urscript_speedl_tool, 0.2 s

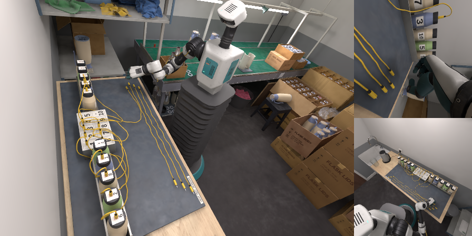R -176 750 1121, -42 75 52, -82 -6 -57, 9, tips 18 30 107, 18 64 108, 6 44 74, -10 40 66, -22 40 60. Base. Camera 870, 15 68 71, 98 -21 0

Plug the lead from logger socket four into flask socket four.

speedl(in_tool([0.020, -0.050, 0.170, 0.46, 0.08, 0.31]), a=5)
rq_move(230)
set_thumb([0.000, 0.000, 0.000])
set_index([0.000, 0.000, 0.000])
set_middle([0.000, 0.000, 0.000])
set_ring([0.000, 0.000, 0.000])
set_little([0.000, 0.000, 0.000])
set_base([0.000, 0.000, 0.00])
